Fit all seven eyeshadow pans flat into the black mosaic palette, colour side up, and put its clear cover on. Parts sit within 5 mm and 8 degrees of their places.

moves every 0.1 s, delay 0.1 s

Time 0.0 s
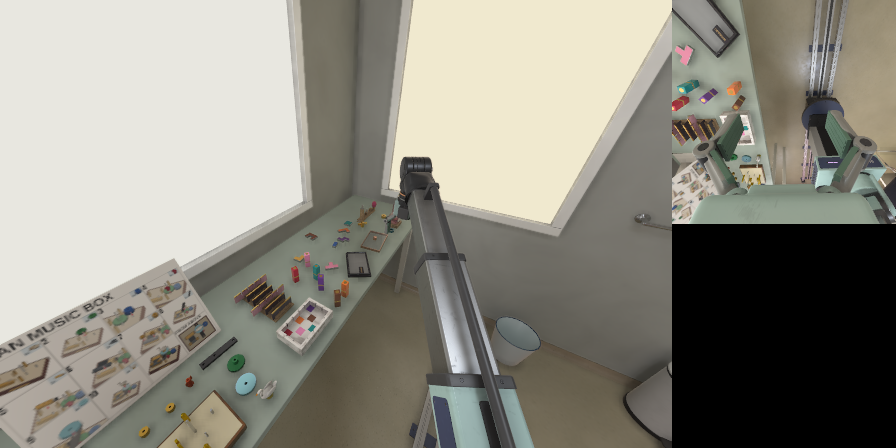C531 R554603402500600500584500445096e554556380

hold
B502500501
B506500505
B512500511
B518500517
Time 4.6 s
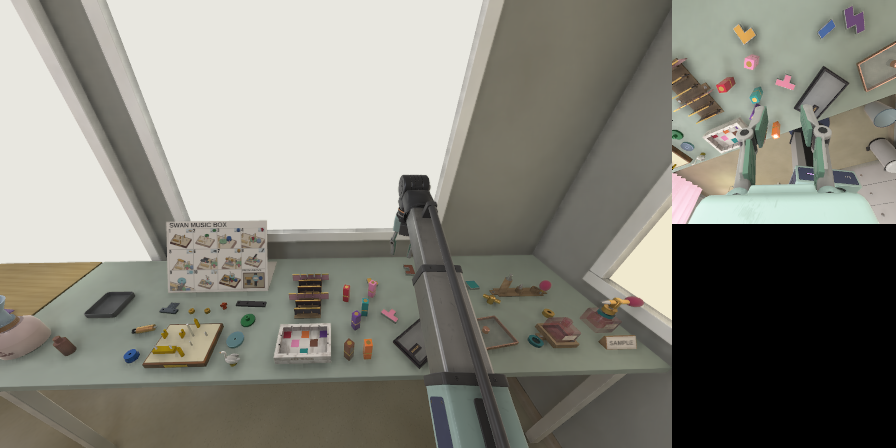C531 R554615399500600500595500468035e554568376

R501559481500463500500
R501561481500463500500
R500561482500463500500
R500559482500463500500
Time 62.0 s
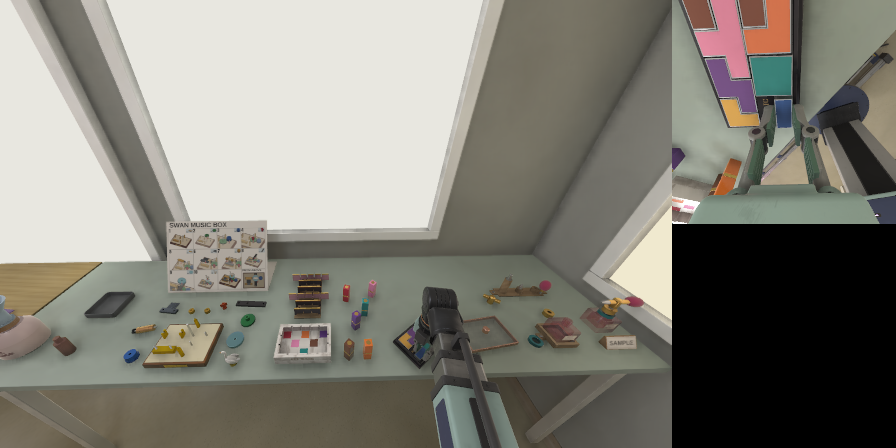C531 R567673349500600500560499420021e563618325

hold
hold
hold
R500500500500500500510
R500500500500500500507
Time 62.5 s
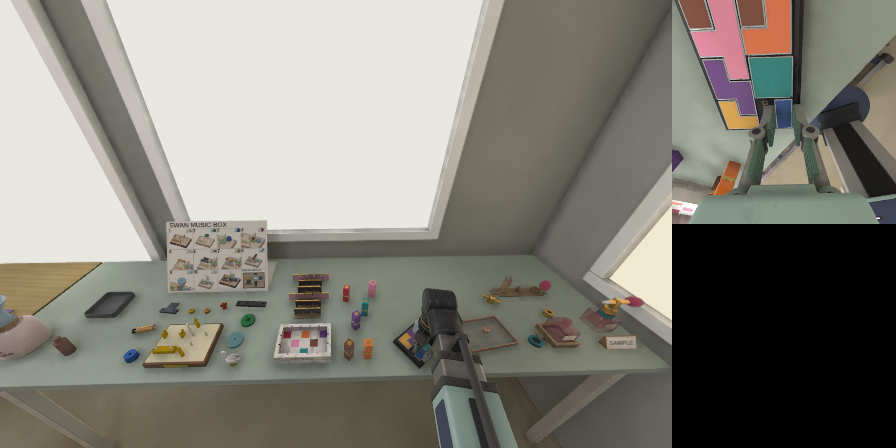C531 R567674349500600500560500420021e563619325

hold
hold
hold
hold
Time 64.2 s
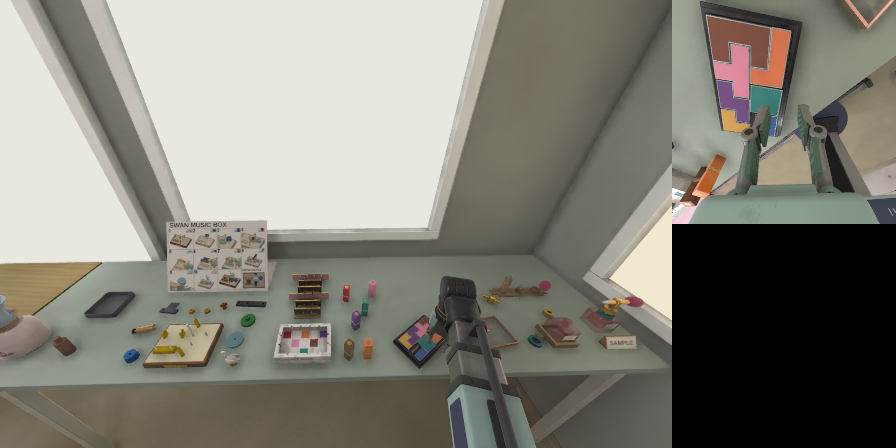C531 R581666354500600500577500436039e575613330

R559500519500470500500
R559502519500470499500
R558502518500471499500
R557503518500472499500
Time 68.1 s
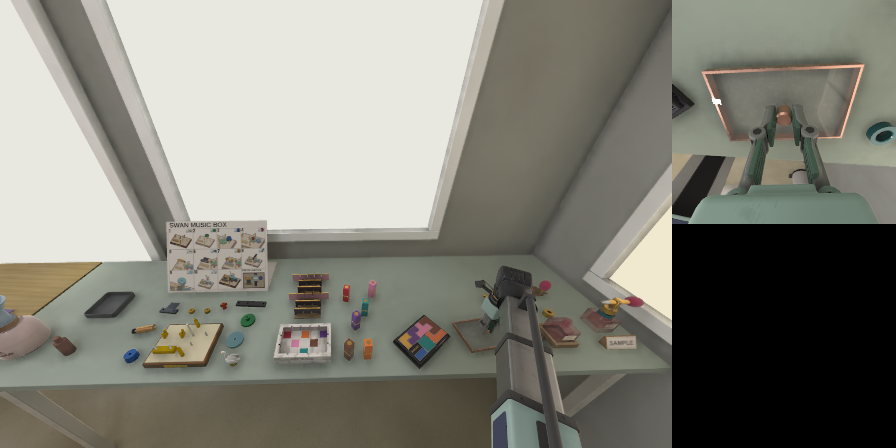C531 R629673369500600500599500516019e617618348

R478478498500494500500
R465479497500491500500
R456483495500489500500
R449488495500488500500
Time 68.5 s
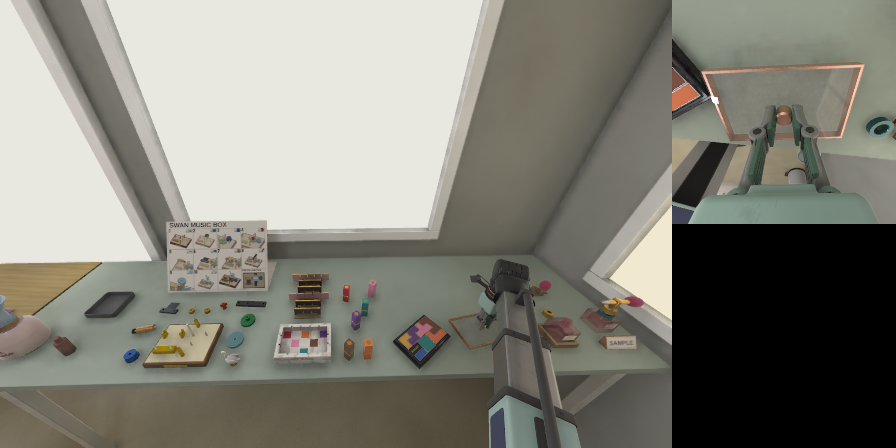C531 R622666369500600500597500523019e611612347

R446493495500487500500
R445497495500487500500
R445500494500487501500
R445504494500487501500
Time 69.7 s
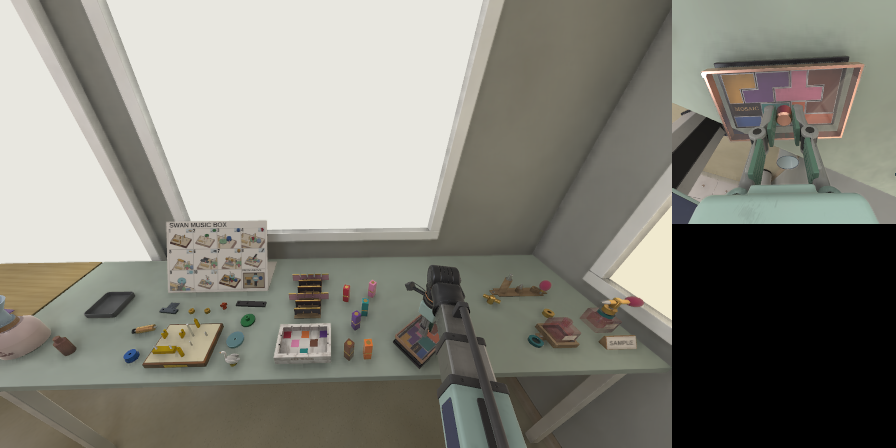C531 R574667364500600500581500559019e569613340

R500500500
hold
R500500500500499500500
R500501500
R500503500
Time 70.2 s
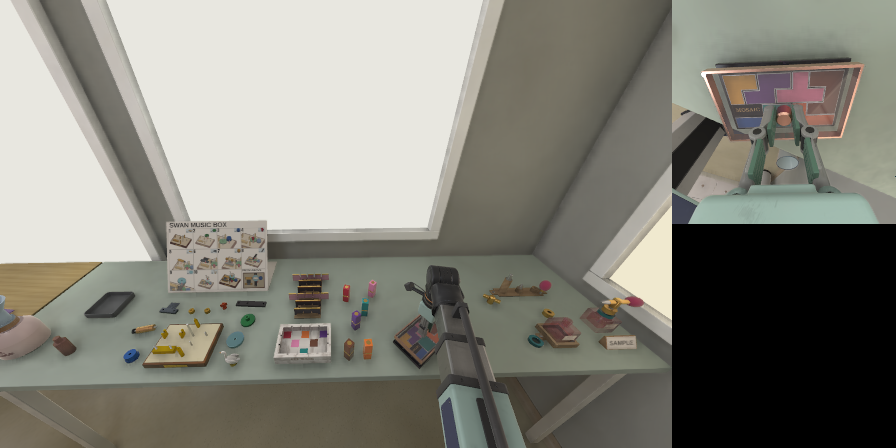C531 R573667364500600500580500560019e569613340

R500506500
R500508500
R500508500
R500507500
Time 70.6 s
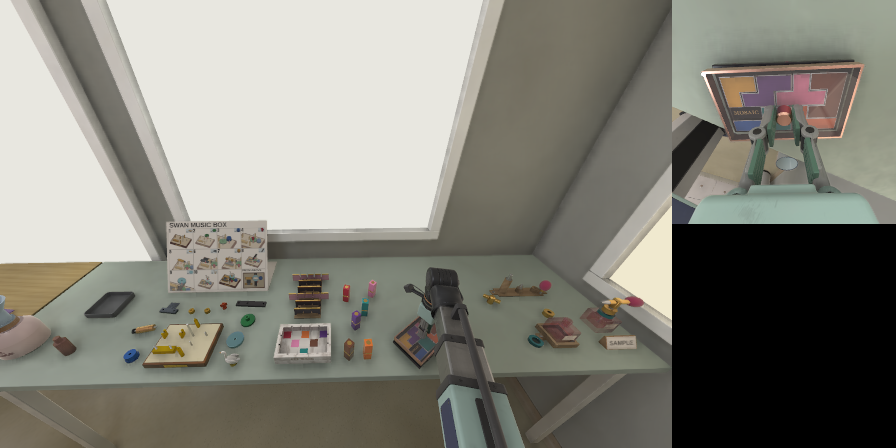C531 R573669364500600500580500560019e569615340

R500506500
R500505500
R500504500
R500504500
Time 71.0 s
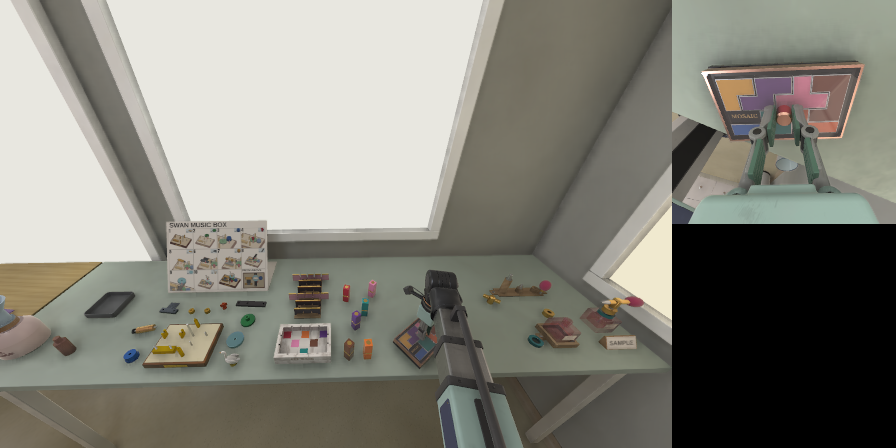C531 R573671364500600500580500560019e569617340

hold
hold
R500502500
R500501500500500500517
R500500500
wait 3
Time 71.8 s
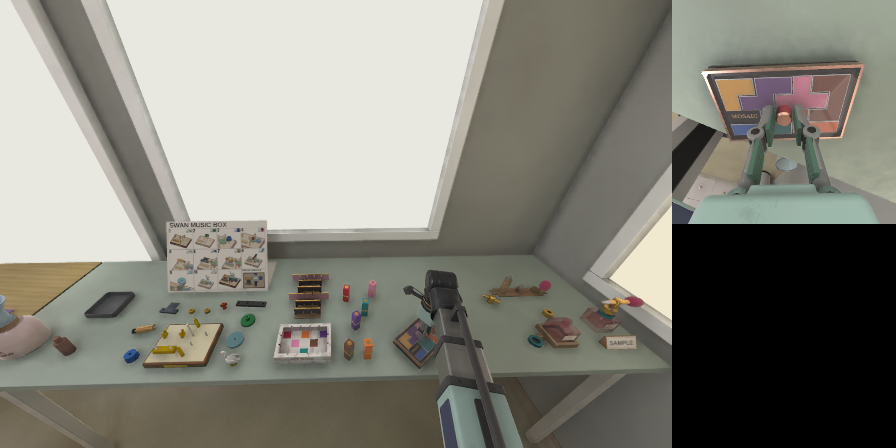C531 R573671364500600500580500560031e569617340

hold
R500499500
R500495500
R500490500500500500524
R500481500
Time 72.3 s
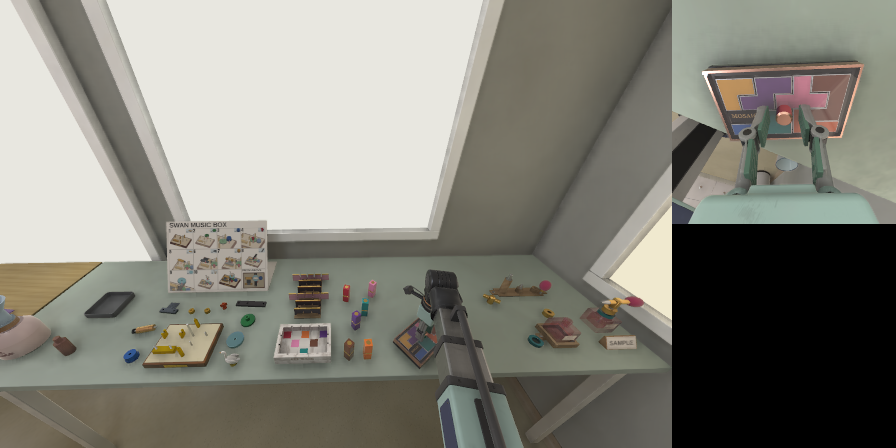C531 R573671364500600500580500560036e569616340

R500473500500500500540
R500465500500500500540
R500460500500500500535
R500460500
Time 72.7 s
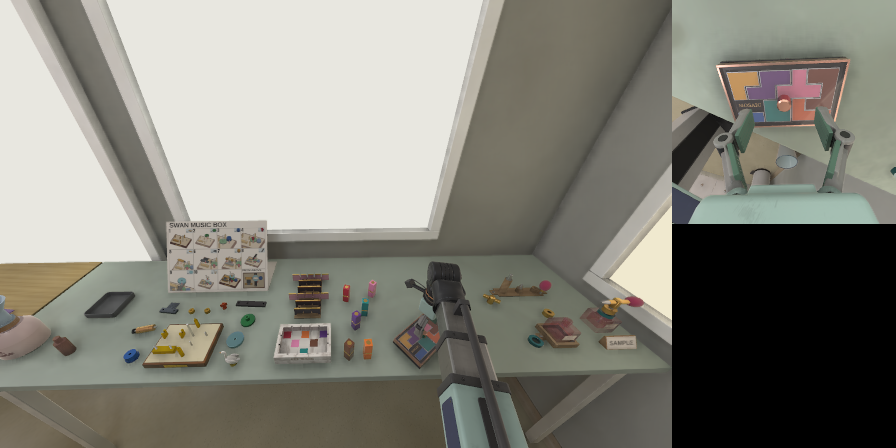C531 R573662364500600500580500560081e569609340

R500462500
R500467500
R500473500
R500481500
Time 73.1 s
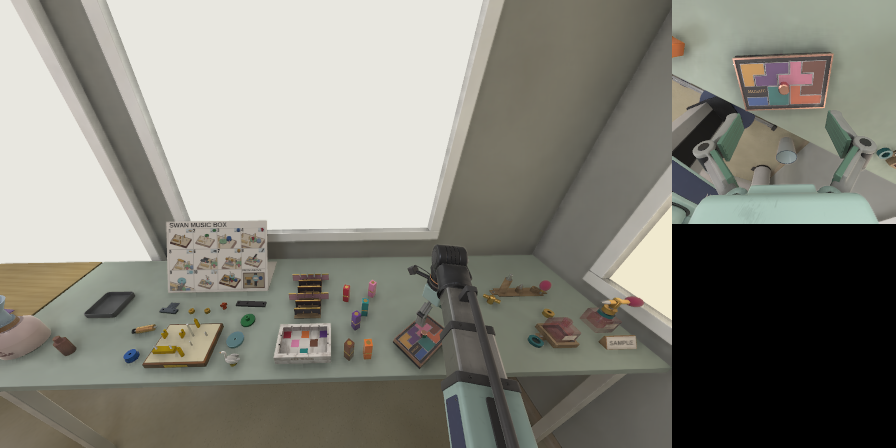C531 R573647364500600500580500560096e569597340

R500488500
R500494500
hold
hold
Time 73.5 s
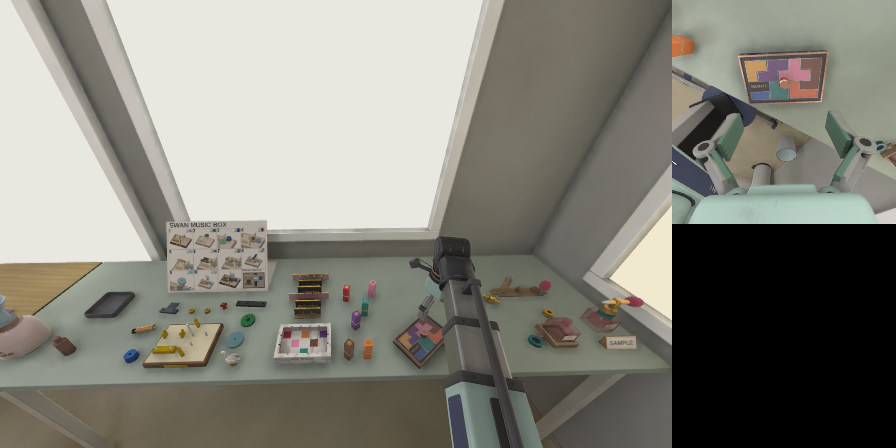C531 R573642364500600500580500560096e569592341

hold
hold
hold
hold
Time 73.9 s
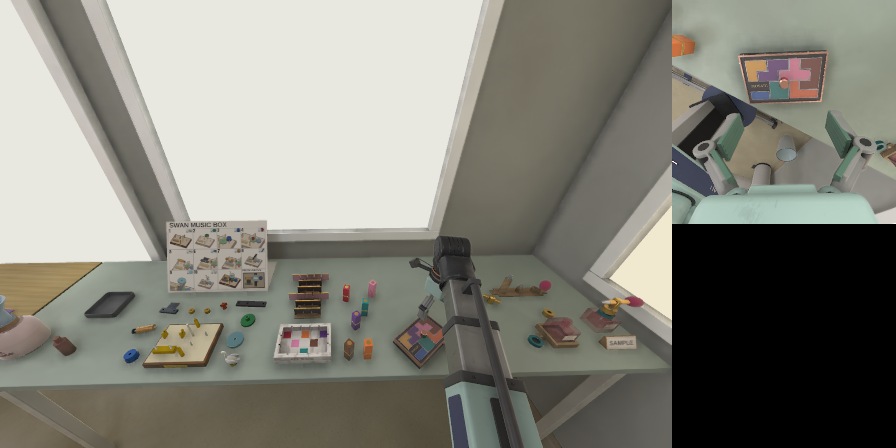C531 R573642364500600500580500560096e569592341

hold
hold
hold
hold
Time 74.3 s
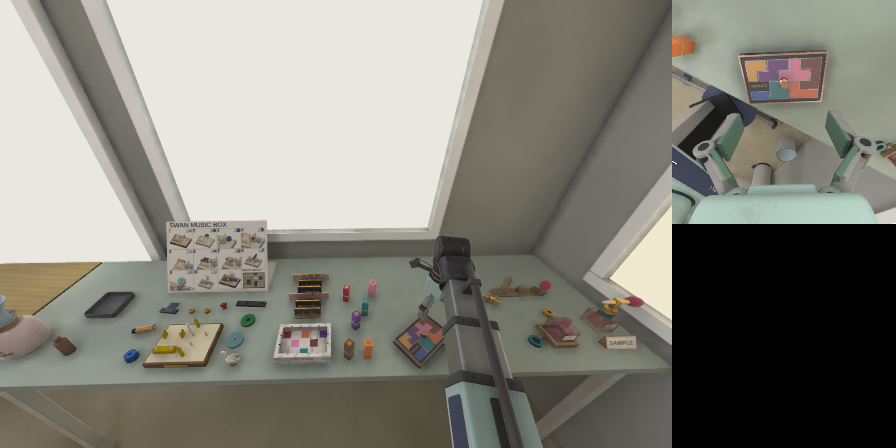C531 R573642364500600500580500560096e569592341

done
